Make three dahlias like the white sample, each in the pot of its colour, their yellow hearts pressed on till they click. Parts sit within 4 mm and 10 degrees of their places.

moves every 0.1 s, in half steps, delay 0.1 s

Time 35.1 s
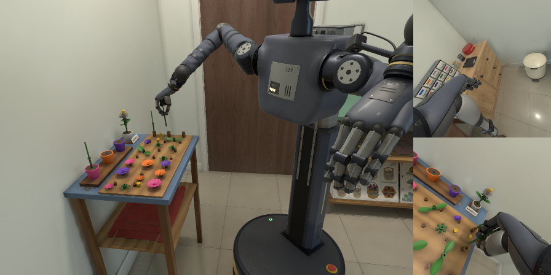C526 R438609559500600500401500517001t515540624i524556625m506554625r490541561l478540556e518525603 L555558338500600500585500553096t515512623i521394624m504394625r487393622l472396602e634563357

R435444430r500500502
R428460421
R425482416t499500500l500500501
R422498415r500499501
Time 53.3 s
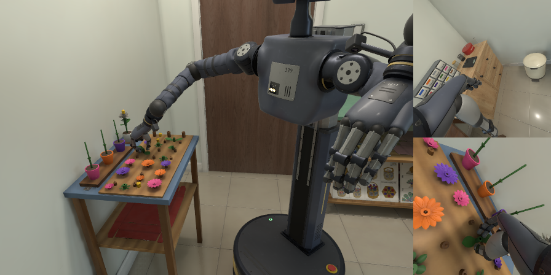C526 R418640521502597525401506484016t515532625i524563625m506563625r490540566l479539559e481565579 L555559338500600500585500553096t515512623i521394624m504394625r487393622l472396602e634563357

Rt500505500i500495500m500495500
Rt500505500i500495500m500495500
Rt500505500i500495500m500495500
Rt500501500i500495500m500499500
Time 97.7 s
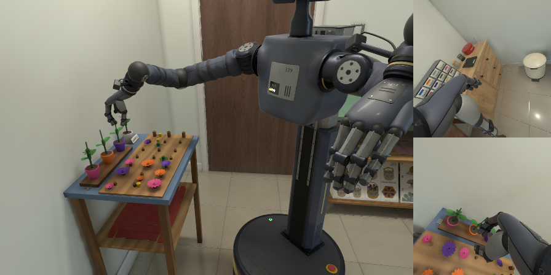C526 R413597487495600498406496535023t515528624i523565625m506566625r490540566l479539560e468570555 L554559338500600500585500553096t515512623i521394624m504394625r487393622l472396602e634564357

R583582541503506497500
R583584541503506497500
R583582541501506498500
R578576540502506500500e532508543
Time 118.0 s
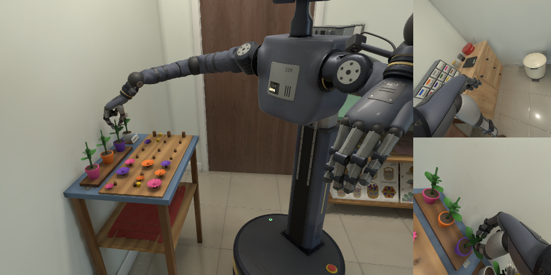C526 R389608527491600499404491474015t515532625i524561625m506562626r490540565l479539560e482558582 L554559338500600500585500553096t515512623i521394624m504394625r487393622l472396602e634564357

R509426487t500496500i500504500m500504500
R524432465500502498500t500488500i500513500m500512500
R542444440500504498500t500480500i500520500m500519500
R554464422500506498500t500483500i500517500m500517500
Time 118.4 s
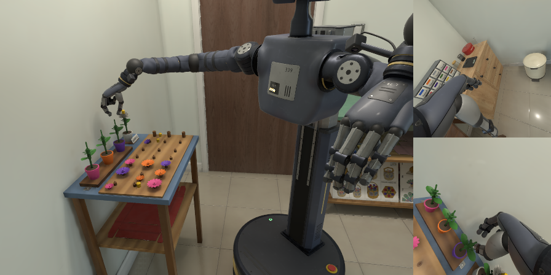C526 R393593522492600499403492475031t515524625i524570625m506570626r490540566l479540560e481556582 L555558338500600500585500553096t515512623i521394624m504394625r487393622l472396602e634564357

R562484412500508498500e479508474
R564514409501506496500e479514472
R560536412501506496500
R559550417501506496500
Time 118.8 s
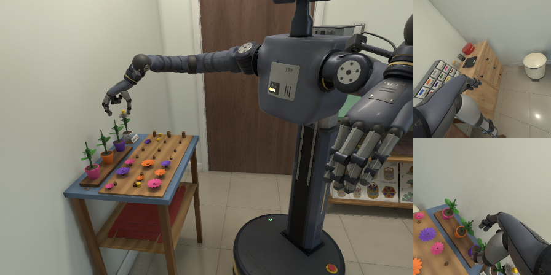C526 R407592504493600499402493480058t514510625i524583625m506584626r490540566l479540560e477559576 L555559338500600500585500553096t515512623i521394624m504394625r487393622l472396602e634564357

R559552417500506498500
R559554417500506498500
R559552417499506496500
R559552417501508496500
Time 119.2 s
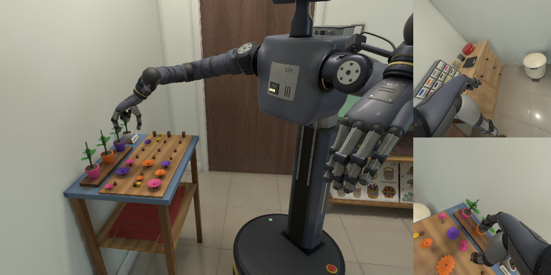C526 R420603486495600499401495485058t514510625i524583625m506584626r490540566l479540560e472568565 L555558338500600500585500553096t515512623i521394624m504394625r487393622l472396602e634564357

R559552415501508498500
R559554415500506498500e485542425
R559552417500506498500
R556550422500506498500
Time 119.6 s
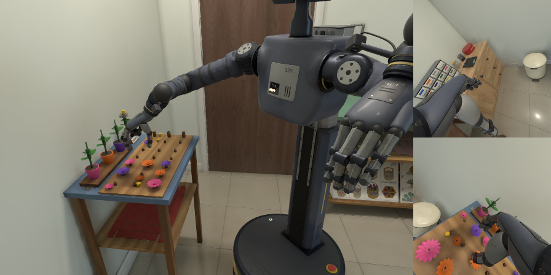C526 R432615468497600500401497490058t514510625i524583625m506584626r490540566l479540560e469578548 L555559338500600500585500553096t515512623i521394624m504394625r487393622l472396602e634564357

R552546427500506498500
R541536442500504498500
R529526460
R516514481
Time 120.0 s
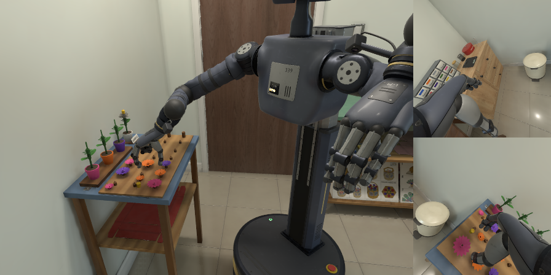C526 R443623453498600500400498494058t514510625i524583625m506584626r490540566l479540560e470586535 L555559338500600500585500553096t515512623i521394624m504394625r487393622l472396602e634564357

R505504495
hold
hold
hold
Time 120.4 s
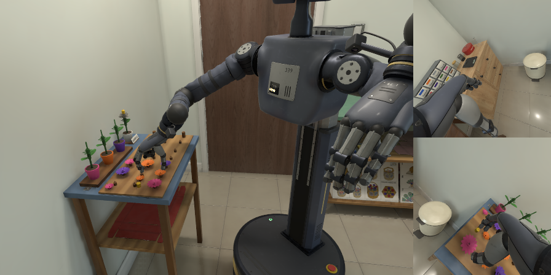C526 R444625452498600500400498494058t514510625i524583625m506584626r490540566l479540560e470586534 L555559338500600500585500553096t515512623i521394624m504394625r487393622l472396602e634564357

R500522502500502500500
R500542502e505508505
R500548500
R498542500500500500500
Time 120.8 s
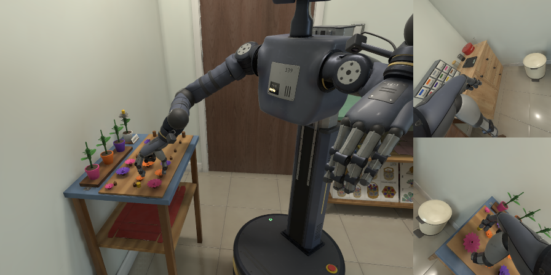C526 R444631452498600500400498495058t514510625i524583625m506584626r490540566l479540560e471588535 L555559338500600500585500553096t515512623i521394624m504394625r487393622l472396602e634564357

R500540500
R500532500
R500518500
hold
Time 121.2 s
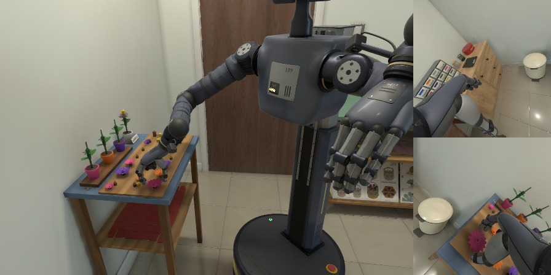C526 R444638452498600500400498495058t514510625i524583625m506584626r490540566l479540560e472590535 L555559338500600500585500553096t515512623i521394624m504394625r487393622l472396602e634564357

hold
Rt501505500i500496500m500496500
Rt501513500i500488500m500488500
Rt500512500i500488500m500488500
Rt500502500i499500500m500500499
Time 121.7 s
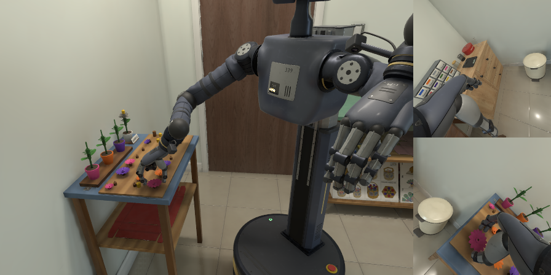C526 R444638452498600500400498495045t515517625i524576625m506578626r490540566l479540560e472590535 L555559338500600500585500553096t515512623i521394624m504394625r487393622l472396602e634564357

Rt500504499i499502500m500500499r500500498l500500498
Rt500503499r500500497
Rt501510498i500494499m500493499r500500497l500500497
Rt501510498i500493499r500500497
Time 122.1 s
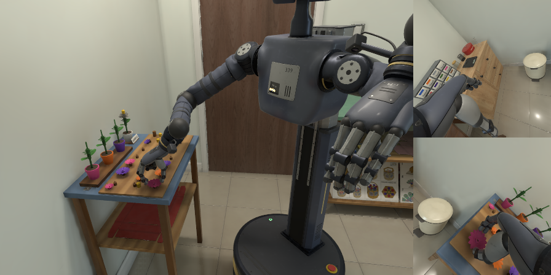C526 R444638452498600500400498495041t515520624i523576625m507577625r490540563l479540558e472590535 L555559338500600500585500553096t515512623i521394624m504394625r487393622l472396602e634564357

Rt501511498m500492498r500500497l501500498
Rt501513498i499493499m499491498r500500497l501501498
R500494500t501514497l500501498
R500482500t501515497i499493499m499491498r500501498l500500498
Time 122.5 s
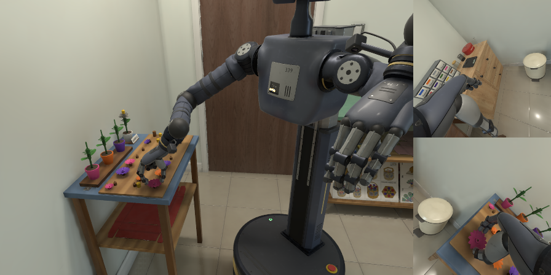C526 R444638452498600500400498495040t515520624i524574625m506576625r490540560l479540555e472590535 L555559338500600500585500553096t515512623i521394624m504394625r487393622l472396602e634564357

R497464503t501516497i499492499m500490498r500501498l500500498
R493450506
R480444509t501517496r499501498l500501498
R463442516
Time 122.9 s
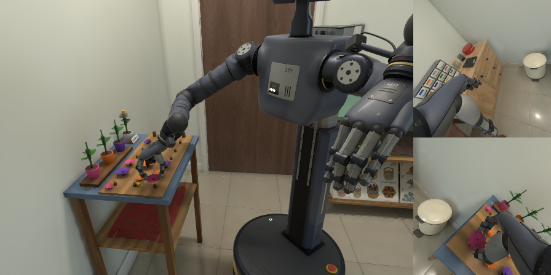C526 R442630453498600500400498495040t515520624i524573626m506576626r490541558l479540553e470587536 L555559338500600500585500553096t515512623i521394624m504394625r487393622l472396602e634564357

R444438525e480458520
R432434532r500501499l500501499
R421436537
R413444541
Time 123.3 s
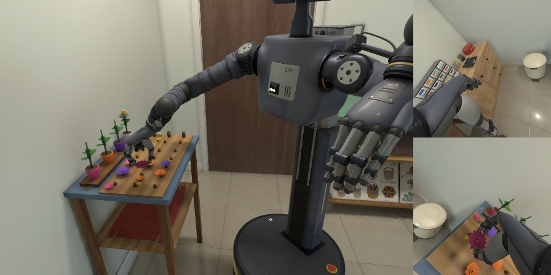C526 R430616458498600500400498495040t515520624i524573626m506576626r490542556l478542551e467578540 L555559338500600500585500553096t515512623i521394624m504394625r487393622l472396602e634564357

R408452544
R406456545500500500500
R406456545
R406456545
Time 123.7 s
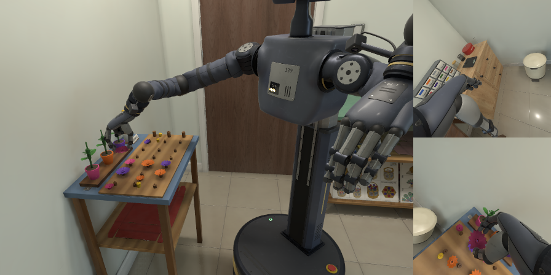C526 R410606467499600500400499495040t515520624i524573626m506576626r490542556l478542551e465571543 L555559338500600500585500553096t515512623i521394624m504394625r487393622l472396602e634564357

R408456542e489466497
R413458539e487464491
R430466532
R452478523
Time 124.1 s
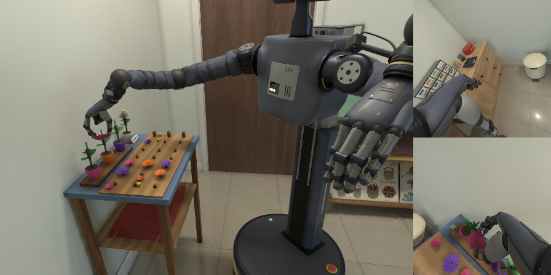C526 R390597476499600500400499495040t515520624i524573626m506576626r490542556l478542551e462565542 L555559338500600500585500553096t515512623i521394624m504394625r487393622l472396602e634564357

R476488512
R493496504
hold
hold
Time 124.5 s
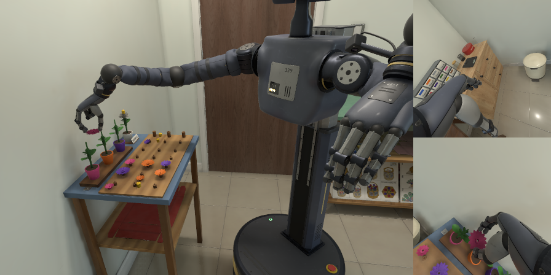C526 R386595478499600500400499495040t515520624i524573626m506576626r490542556l478542551e462564541 L555559338500600500585500553096t515512623i521394624m504394625r487393622l472396602e634564357

R500500500
hold
hold
R496500493
R490502484
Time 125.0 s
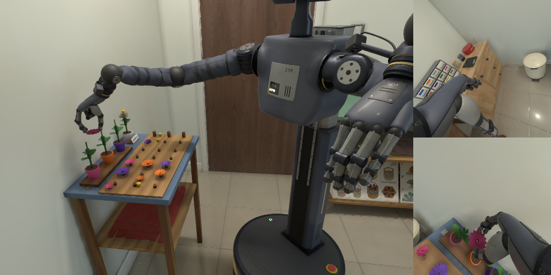C526 R385595478499600500400499495040t515520624i524573626m506576626r490542556l478542551e462564540 L555558338500600500585500553096t515512623i521394624m504394625r487393622l472396602e634564357

R481506474
R477508465500502498500
R479506468
R486508479
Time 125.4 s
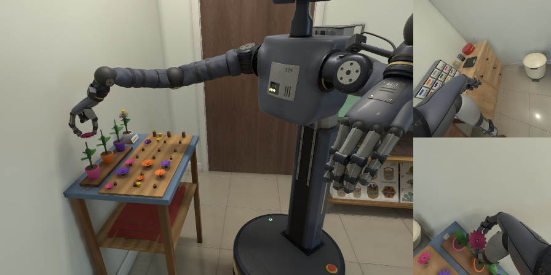C526 R381596472500600499400500495040t515520624i524573626m506576626r490542556l478542551e461563531 L554559338500600500585500553096t515512623i521394624m504394625r487393622l472396602e634564357

R494512491
R497514497
R498514500
R500516500
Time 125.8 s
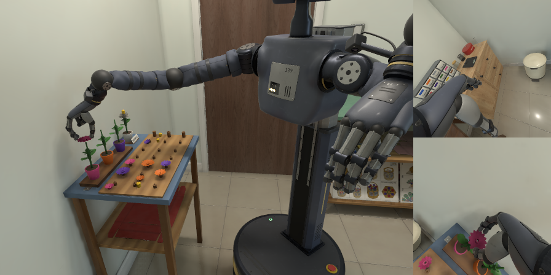C526 R380599470500600499400500495040t515520624i524573626m506576626r490542556l478542551e461564529 L555558338500600500585500553096t515512623i521394624m504394625r487393622l472396602e634564357

R498522500
R498526500
R496528501
R496528499
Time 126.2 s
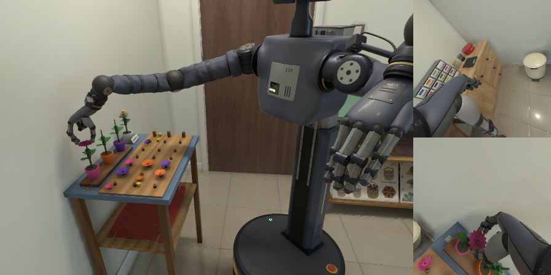C526 R380604470500600499400500496040t515520624i524573626m506576626r490542556l478542551e461566529 L555559338500600500585500553096t515512623i521394624m504394625r487393622l472396602e634564357

R498518499
hold
R500500502
hold
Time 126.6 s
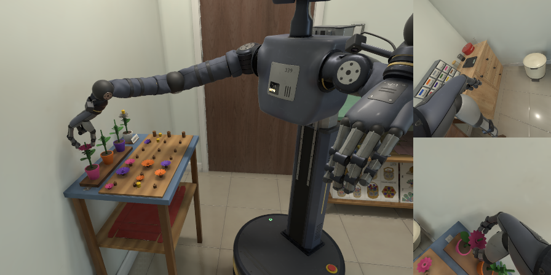C526 R379607470499600500400499496040t515520624i524573626m506576626r490542556l478542551e461567528 L555559338500600500585500553096t515512623i521394624m504394625r487393622l472396602e634564357

hold
hold
hold
Rt501515497i499493498m500491497
Rt501507498i499498499m500496498r500500503l501498503
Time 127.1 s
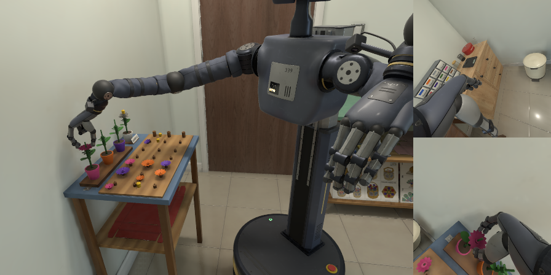C526 R379607470499600499400499496040t515520624i524573626m506576626r490542556l478542551e461567529 L555559338500600500585500553096t515512623i521394624m504394625r487393622l472396602e634564357

Rt500499500i500503500m500501499r500498508l501498506
Rt500496500i500505500m500502500r500498508l501498507
Rt500495500i500505500m501502500r500499503
Rr500500502
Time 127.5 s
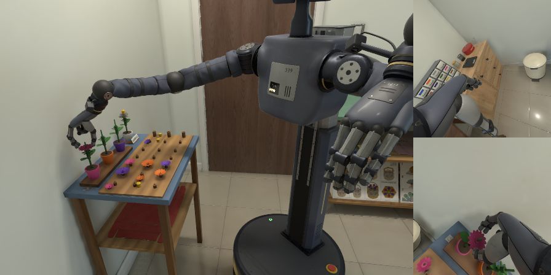C526 R379607470499600499400499496046t515517624i524578625m506578625r490540564l479539558e461567529 L555559338500600500585500553096t515512623i521394624m504394625r487393622l472396602e634564357

Rt500499500i500501500m500501500r500500502l500500501
hold
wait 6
R500476500
R504452501
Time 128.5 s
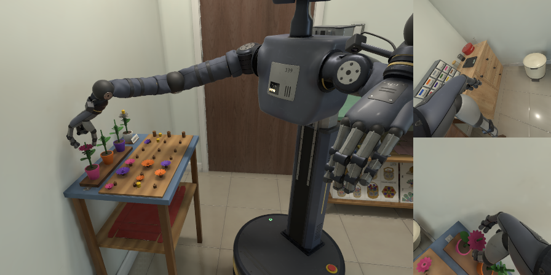C526 R379606470500600500400500496048t515516624i524579625m506578625r490540566l479539559e461566528 L555559338500600500585500553096t515512623i521394624m504394625r487393622l472396602e634564357

R523444500
R548454500t500495500i500504500m500504500
R575470502t500494500i500505500m500505500e505500550
R596488504e510506562
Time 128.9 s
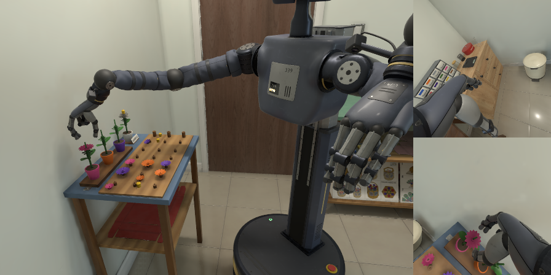C526 R386595470499600499400499496053t515513624i524581625m506581625r490540566l479539559e461564535 L555559338500600500585500553096t515512623i521394624m504394625r487393622l472396602e634564357

R608508510m500502500
R606524518
R594544530501498498500
R582560539
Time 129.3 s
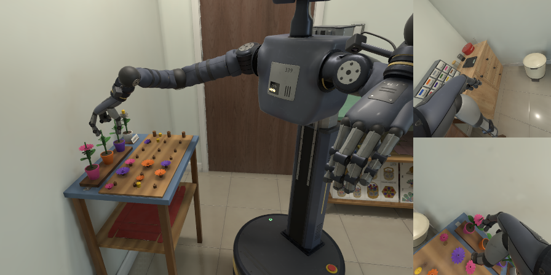C526 R408598473498600499400498495059t515510624i524584625m506583625r490540566l479539559e466569549 L555559338500600500585500553096t515512623i521394624m504394625r487393622l472396602e634564357

R570574546
R560580549500500500500
R556578548
R551572545e530500554
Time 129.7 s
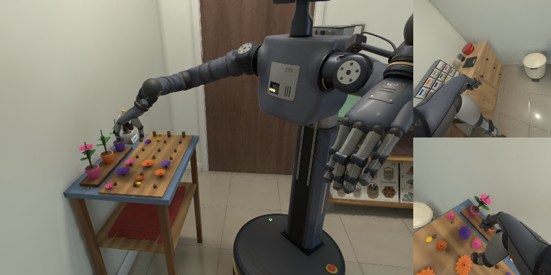C526 R423613483498600500400498495059t515510624i524584625m506584625r490540566l479539559e473573563 L555559338500600500585500553096t515512623i521394624m504394625r487393622l472396602e634564357

R540556535
R527538524
R513520511
hold
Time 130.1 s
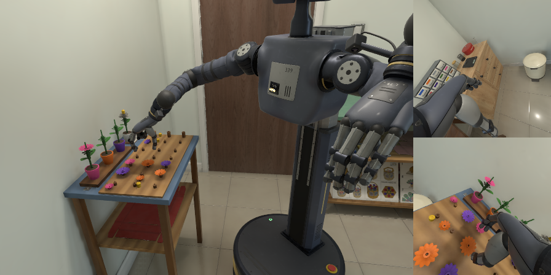C526 R430624490498600500400498495059t515510624i524584625m506584625r490540566l479539559e477573570 L555559338500600500585500553096t515512623i521394624m504394625r487393622l472396602e634564357

hold
R500500500
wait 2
R500522500
R500544500
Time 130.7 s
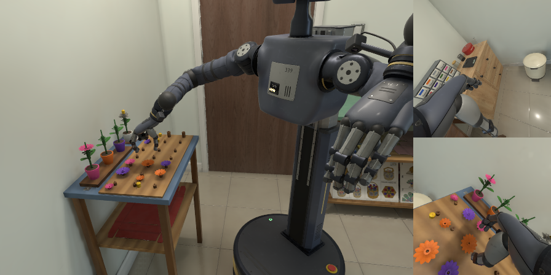C526 R430625490498600500400498495059t515510624i524584625m506584625r490540566l479539559e477573570 L555559338500600500585500553096t515512623i521394624m504394625r487393622l472396602e634564357

R500550500
R498542500
R500538500
R500532500
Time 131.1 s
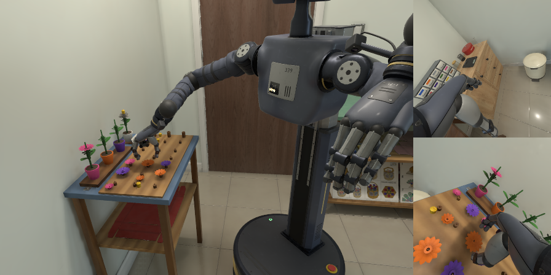C526 R430635490499600500400499495059t515510624i524584625m506584625r490540566l479539559e478577569 L555559338500600500585500553096t515512623i521394624m504394625r487393622l472396602e634564357

R500520500
hold
hold
Rt500505500i500496500m500496500
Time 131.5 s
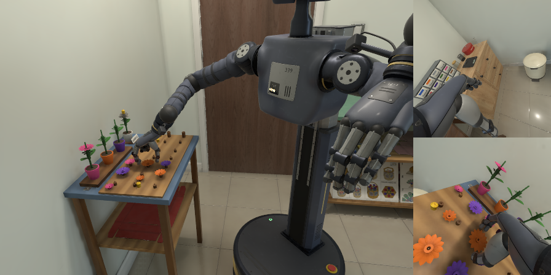C526 R430638490498600500400498495059t515510624i524584625m506584625r490540566l479539559e478578568 L555559338500600500585500553096t515512623i521394624m504394625r487393622l472396602e634564357

Rt500513500i500488500m500488500
Ri500488500m500488500
Rt501501500i500501500m500501500
Rt501504500i499502500m500500499r500500499l500500499
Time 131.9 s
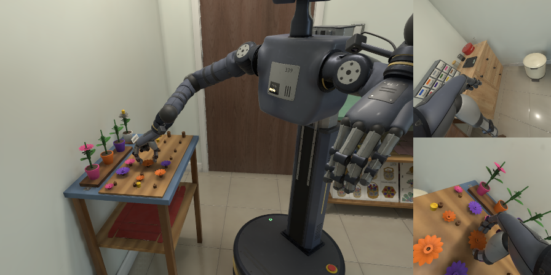C526 R430638490498600500400498495040t515520624i524574625m506576626r490540566l479539559e478578568 L555559338500600500585500553096t515512623i521394624m504394625r487393622l472396602e634564357

Rm500499499r500500497l500500497
Rt501509499i500493500m500493499
Rt501510498i500493499r500500497l501501498
Rt501511498i500494499m500492499r500500497l501501498
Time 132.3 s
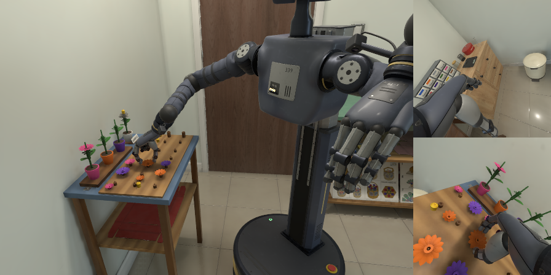C526 R430638490498600500400498495040t515521624i524574626m506577625r490540562l479540556e478578568 L555559338500600500585500553096t515512623i521394624m504394625r487393622l472396602e634564357

Rt501512498i499494499m500492498l500501498
Rt501513497i499493499m500491498r500501497l500500498
R500502500t501515497l500500498
R500494500
R500484502t501516496i499492498m500490497r500501498l500501498
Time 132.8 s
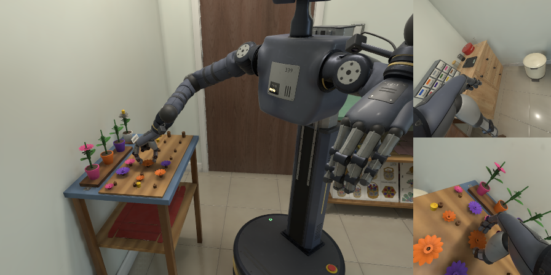C526 R430638490498600500400498495040t515521624i524574625m506577626r490541559l478541553e478578568 L555559338500600500585500553096t515512623i521394624m504394625r487393622l472396602e634564357

R499468502
R495454503
R483448506i499493499r500501499l500500499
R470448512
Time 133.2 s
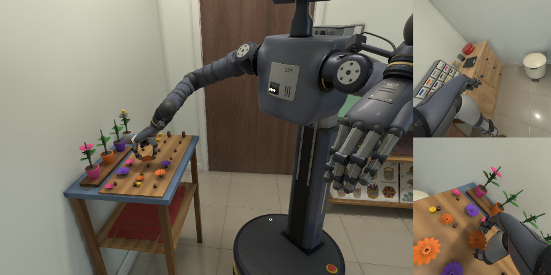C526 R429630490498600500400498495040t515520624i524574625m506576625r490542557l478542552e477574570 L555559338500600500585500553096t515512623i521394624m504394625r487393622l472396602e634564357

R455440518
R446432524e492464508
R439426528
R433424529
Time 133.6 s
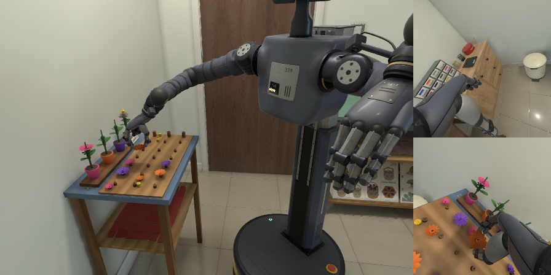C526 R419617495499600500400499495040t515520624i524574625m506576625r490543557l478541551e476568571 L555558338500600500585500553096t515512623i521394624m504394625r487393622l472396602e634564357

R429428530
R424434534
R422444534
R424450534
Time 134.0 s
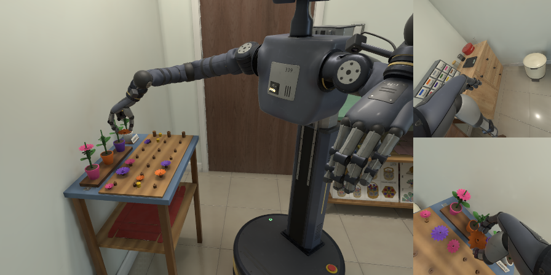C526 R403602501499600500400499495040t515520624i524574625m506576625r490543557l478541551e473564569 L555559338500600500585500553096t515512623i521394624m504394625r487393622l472396602e634564357

R437462528
R454474520
R478488510
R493496504
